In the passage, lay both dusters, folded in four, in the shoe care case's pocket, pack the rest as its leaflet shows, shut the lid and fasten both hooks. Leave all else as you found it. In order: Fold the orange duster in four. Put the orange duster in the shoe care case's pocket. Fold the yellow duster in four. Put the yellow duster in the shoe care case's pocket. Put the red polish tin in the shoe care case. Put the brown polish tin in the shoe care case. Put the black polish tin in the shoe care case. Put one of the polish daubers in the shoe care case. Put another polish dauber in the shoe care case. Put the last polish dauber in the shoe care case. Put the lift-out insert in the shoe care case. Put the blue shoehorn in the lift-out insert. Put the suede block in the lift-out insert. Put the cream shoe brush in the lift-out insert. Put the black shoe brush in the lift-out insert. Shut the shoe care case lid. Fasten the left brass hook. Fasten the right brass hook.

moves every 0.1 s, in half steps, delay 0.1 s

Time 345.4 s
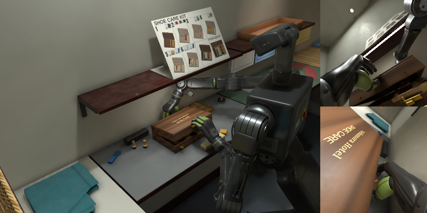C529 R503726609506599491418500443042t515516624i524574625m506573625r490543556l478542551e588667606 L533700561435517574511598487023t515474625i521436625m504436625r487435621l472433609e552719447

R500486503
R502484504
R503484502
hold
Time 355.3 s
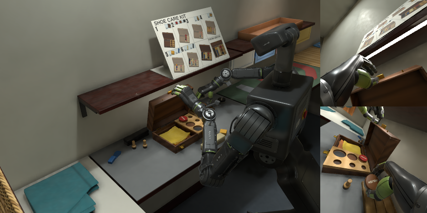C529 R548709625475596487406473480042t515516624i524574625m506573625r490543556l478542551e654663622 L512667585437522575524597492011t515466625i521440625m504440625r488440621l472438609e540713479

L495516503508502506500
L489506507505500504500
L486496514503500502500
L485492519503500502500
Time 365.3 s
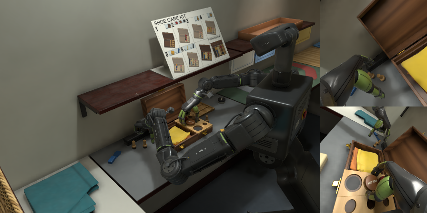C529 R527715590503599490404500472056t515511624i524582625m506583625r490540566l478540559e622670621 L468709553491599510564514424096t515510624i524396625m506398627r490461572l479462565e502684457

R501498498t500498500i500503500m500502501 Lt500496501i500502501m500501499r500499496l500500498
Rt500495500i500506500m500506501 Lt500484501i500516501m500512499
R501496498m500507500 L500500500i500515501m500512500
R501490498502500501500m500507500 L500502500498500499500t499488500i500511499m500513500
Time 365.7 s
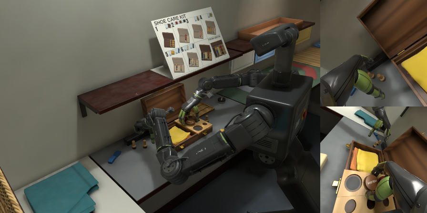C529 R527715590503599490404500472059t515510624i524585625m506583626r490540566l478540559e622670621 L468709553491599510564514424091t516506625i524400626m506398625r490460567l479461560e502684457

R502484497m500503500 L500502500t499489500i500510500m500513501
R506480499501502506500m500499500 L499500502498500499500t500486500i500512500m500512500
R509480502501502511500 L499502502498502499500t500487500i500512500m500512500
R516480505500506516500 L499504502497502498500t500489500i500512500m500512500
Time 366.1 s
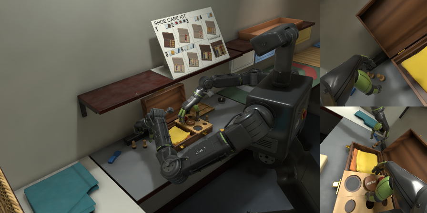C529 R527712590501600491404498473067t515507624i524587625m506589626r490540566l478540559e623669621 L467710553492599509564512424056t515488625i524418626m506416626r490460567l479461560e502684458

R522478510501510518500 L499504502t500497500i500505500m500511500
R531482522501512518500e559486509 L499502502498500499500t500498500i500505500m500505500
R541488535500514516500e569484507 L500502500497500498500t500501500i500502500
R549492547501518511500 L497504500t501493499i499505499m500503499r500500498l500500499
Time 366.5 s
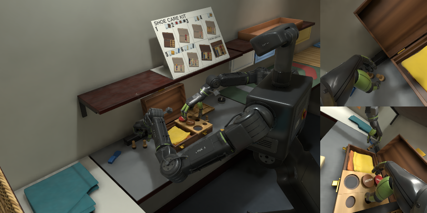C529 R531708593487599492403486479066t515507624i524587625m506588626r490540566l478540559e633667623 L466711554493599508563510423036t515480625i524428625m506429625r490460567l479461560e502684459

R553496555501520508500 L497504500498500499500t500499500i500501500m500501500r500500499l500501500
R555498557501522508500 L497502500498500499500t500492499i500504500m500505499r500500499l500500499
R555498559504522508500 L497502500497498498500t500501500i500499500m500499500r500500501l500500501
R555498559504520508500 L497504500t500501500m500499500
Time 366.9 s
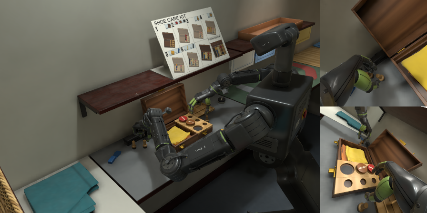C529 R542707605479598496403478494066t515506624i524587625m506588626r490540566l478540559e651663622 L466712554495600506564508423030t515476624i524431625m506431625r490460565l478461559e502683461

R553500558502520507500 L499504502498500499500
R552502560500522503500 L498504499497500498500
R547502563500522500500 L498502499
R546502565500522497500 L498502499498500499500
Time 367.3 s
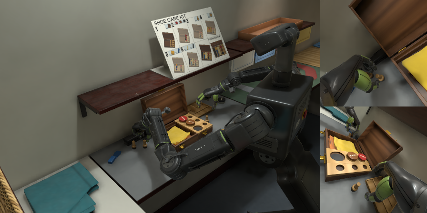C529 R554708619474597502404474509066t515506624i524587625m506588626r490540566l478540559e665657620 L465714554497600504564505424031t515476624i523430625m506430625r490460566l478461560e502683462

R544504563499520494500 L498500499
R543504565499520494500
R542504567499522494500
R544504566499522494500 L500498497
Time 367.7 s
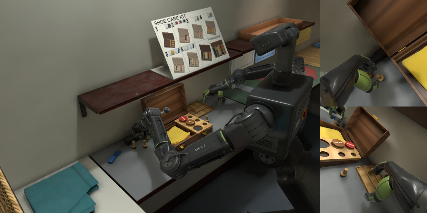C529 R564709634477597505406477524066t515506624i524587625m506588626r490540566l478540559e672652617 L465714555497600503564504423031t515476624i523430625m506430625r490460566l478461560e502683463

R544504566499522494500
R541504564499520494500
R538504561498520493500
R533506555498518493500
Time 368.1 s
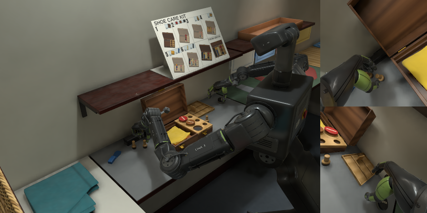C529 R574710649482598507410481539066t515506624i524587625m506588626r490540566l478540559e675648616 L465714555497600503564504423031t515476624i523430625m506430625r490460566l478461560e502683463

R527508547498514493500
R523510539496512492500
R518512535495510491500
R516512531497510490500
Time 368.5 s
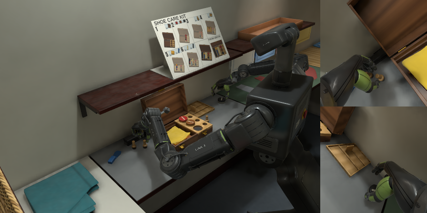C529 R581713660489599506414487550066t515506624i524587625m506588626r490540566l478540559e675649616 L465714555497600503564504424031t515476624i523430625m506430625r490460566l478461560e502683463

R515512530496510492500
R513508523497506495500
R509504515498504496500
R505500507
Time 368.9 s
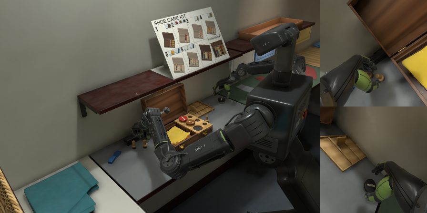C529 R584716666495600503417494556066t515506624i524587625m506588626r490540566l478540559e672651617 L465714555497600503564504424031t515476624i523430625m506430625r490460566l478461560e502683463

R503498500501502498500
hold
hold
R500500500 L501500498
